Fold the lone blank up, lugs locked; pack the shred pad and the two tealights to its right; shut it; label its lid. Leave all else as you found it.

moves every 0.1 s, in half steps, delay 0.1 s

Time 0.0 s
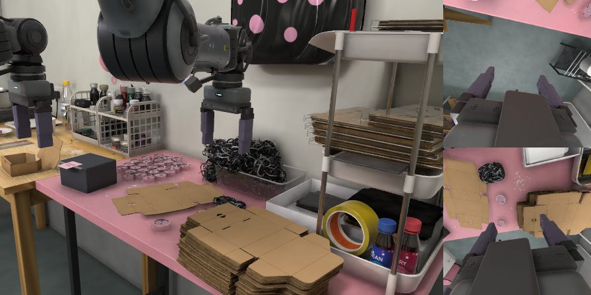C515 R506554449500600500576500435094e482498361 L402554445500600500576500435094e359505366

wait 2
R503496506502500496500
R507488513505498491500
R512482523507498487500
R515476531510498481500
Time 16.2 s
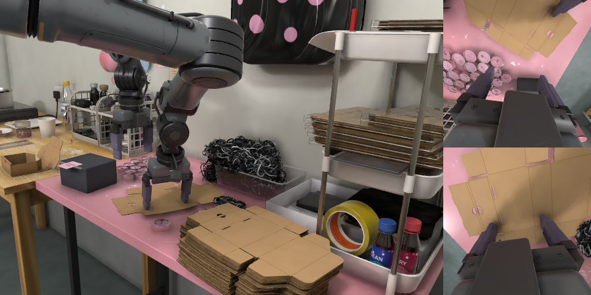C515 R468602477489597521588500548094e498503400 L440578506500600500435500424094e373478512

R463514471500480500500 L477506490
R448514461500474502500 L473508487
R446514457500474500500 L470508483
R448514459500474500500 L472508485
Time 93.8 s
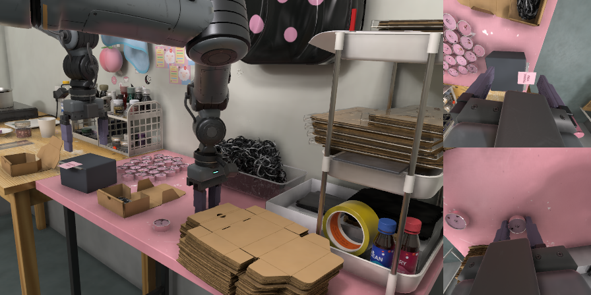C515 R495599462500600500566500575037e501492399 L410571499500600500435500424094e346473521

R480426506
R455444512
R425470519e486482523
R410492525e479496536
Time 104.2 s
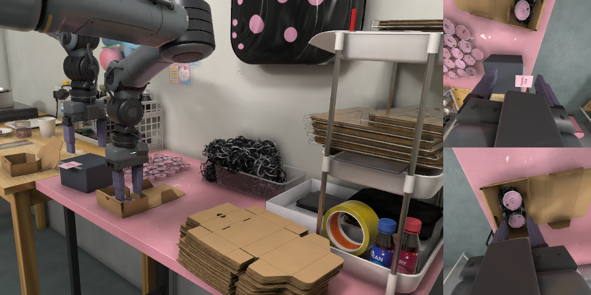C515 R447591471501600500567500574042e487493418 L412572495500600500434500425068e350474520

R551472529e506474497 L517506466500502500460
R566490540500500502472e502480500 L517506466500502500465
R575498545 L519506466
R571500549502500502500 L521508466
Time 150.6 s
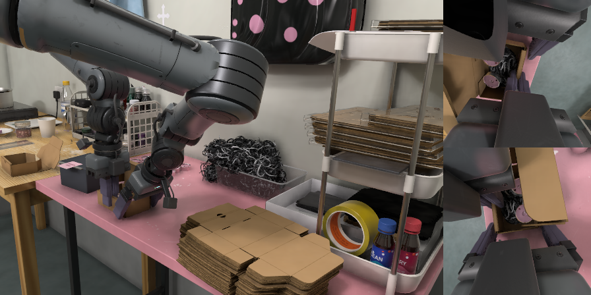C515 R450601466456582537565500576087e505512376 L434599468500600500435500424007e383494506

R500500500500500500497
hold
hold
hold
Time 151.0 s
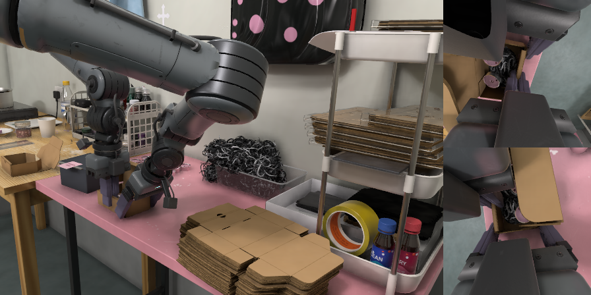C515 R450601466456582537565500576084e505512376 L434599468500600500435500424007e383494506

hold
hold
hold
R498500500
hold
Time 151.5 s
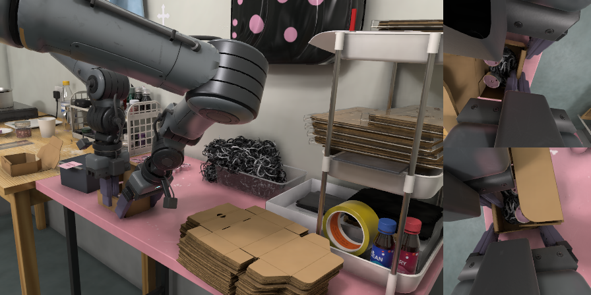C515 R450601466456582537565500576084e505512376 L434599468500600500435500424007e383494506

hold
hold
L500502500500500500511
hold
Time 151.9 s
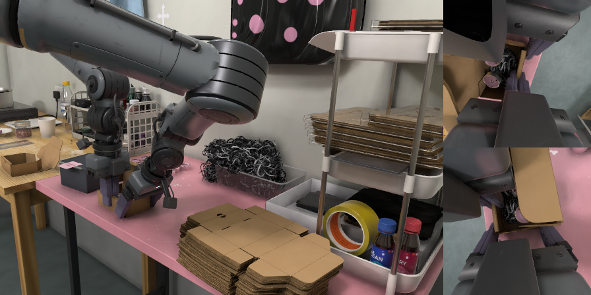C515 R450601466456582537565500576084e505512377 L434599468500600500435500424007e383494506

hold
hold
hold
hold
L500496500506500495500
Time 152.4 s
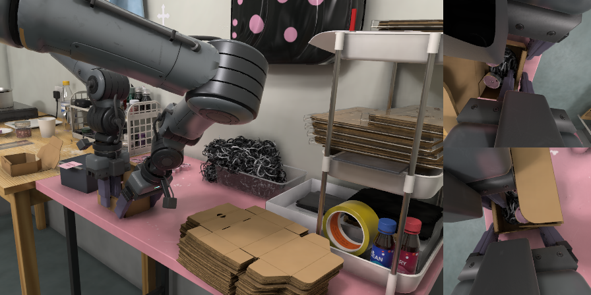C515 R450601466456582537565500576084e505512377 L434599468500600500435500424018e383494506

L500490500515500487500
L500476500517498484500
L498456498
L497436494498500502540
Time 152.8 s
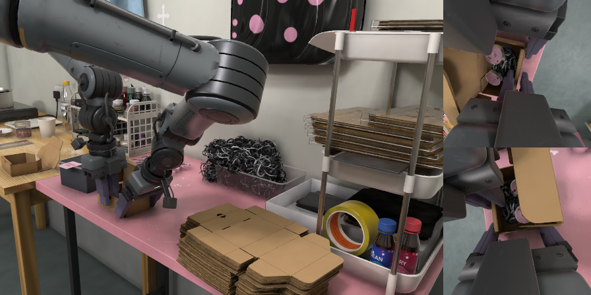C515 R450601466456582537565500576084e505512377 L434595468508599509436512424018e382491507

L499424490491500509540e498452504
R500500500 L501418486485500513540e498442504
L501416486481500516540e502426496
L512428499480500518527e507418487
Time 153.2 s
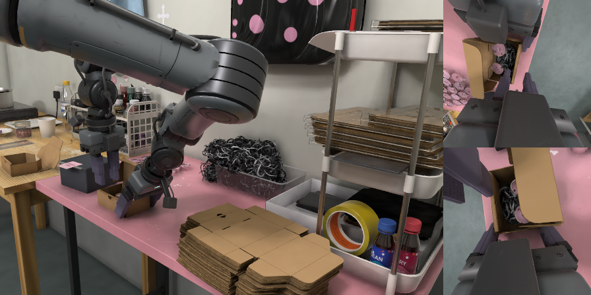C515 R450600466456582537565500576084e505512377 L434578465501600501435501424044e382478507

L534450521480500518500e516444480
L550470539480500518500e528482475
L555486549481500516500e537502470
L542496538487500511500e534506473
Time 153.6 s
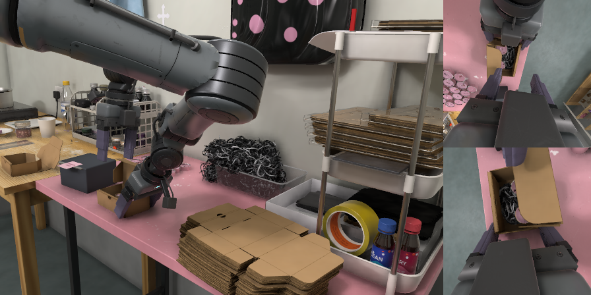C515 R450601466456582537565500576084e505512377 L440569470489599488436484425064e385471504

L522500518
hold
L498500500500500500500
hold
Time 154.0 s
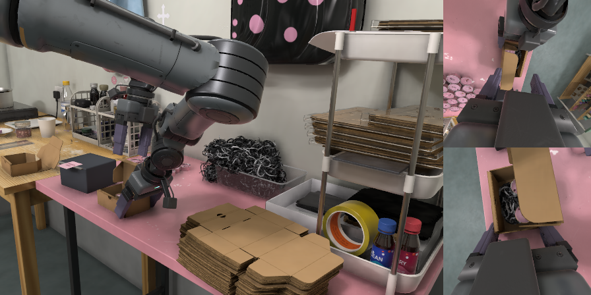C515 R450601466456582537565500576084e505512377 L446568475484597482437476426064e389472500

hold
L507518507498502500500
L511534513
L502540502498500502500
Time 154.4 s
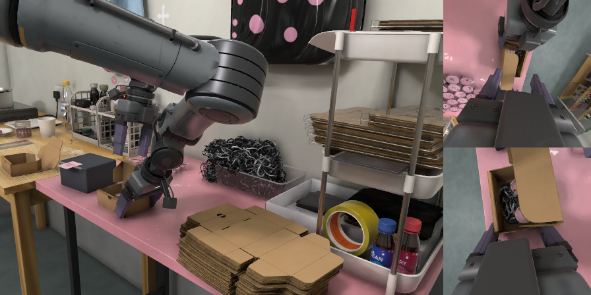C515 R450601466456582537565500576084e505512377 L446570475484597481437475427064e390473499

L489536485
L477524470
L468514463
L471522467
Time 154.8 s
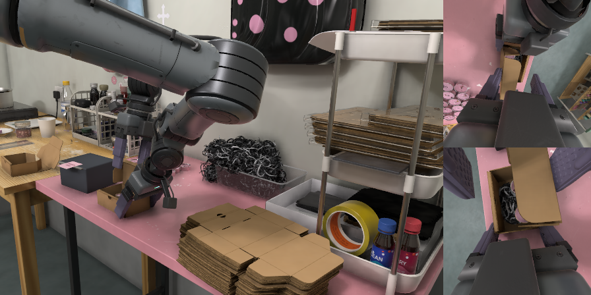C515 R450601466456582537565500576084e505512377 L445577473483597480437474427064e391478500

L475532474
L487524485
hold
hold
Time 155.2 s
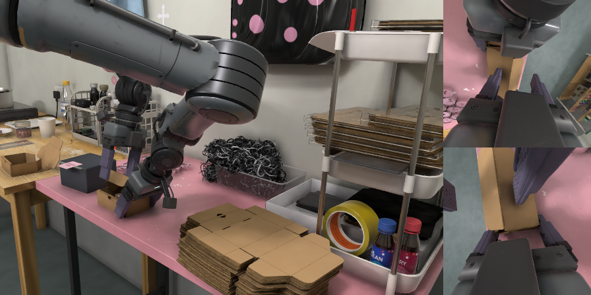C515 R450601466456582537565500576084e505512377 L439582467483597480437474427064e388481502

L500500500500500500466
hold
hold
hold
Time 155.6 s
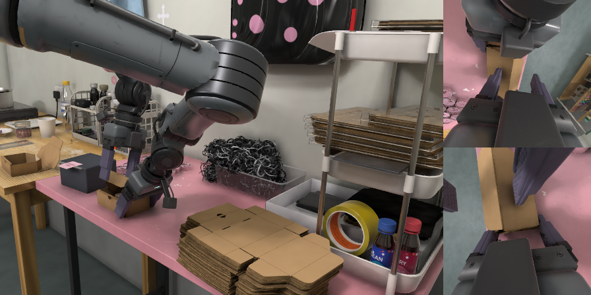C515 R450601466456582537565500576084e505512377 L439582467483597480437474427064e388481502

hold
hold
hold
hold
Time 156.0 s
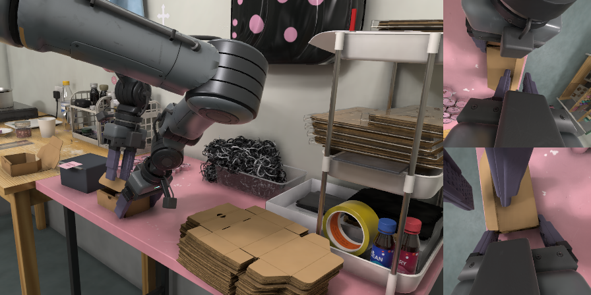C515 R450601466456582537565500576084e505512377 L439582467483597480437474427030e388481502

L500500500502500498500
L502504502511500491500
L502508502522500482500e491482509
L500508500528500477500
